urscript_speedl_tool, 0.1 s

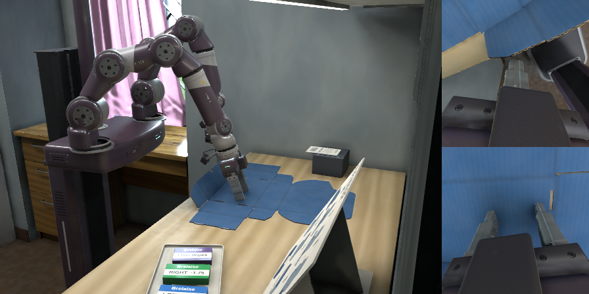R 58 517 1177, 31 95 -8, -24 0 -97, 60. L -9 498 1439, 5 99 -9, -86 0 -50, 0. Base. Camera 535, 0 30 96, 100 2 0

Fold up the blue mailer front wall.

speedl(in_tool([0.002, 0.000, 0.003, 0.00, 0.00, 0.00]), a=5) # right
rq_move(92) # right
speedl(in_tool([0.084, -0.088, -0.017, 0.01, 0.07, -0.10]), a=5) # left
rq_move(252) # left
set_base([0.000, 0.000, 0.00])
